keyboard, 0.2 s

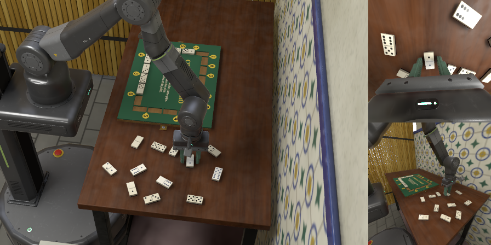R 39 1355 1034, 0 100 0, -100 0 4, 38. Base. Camera 1373, 1 75 66, 100 -1 0

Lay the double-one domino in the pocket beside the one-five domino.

> x23
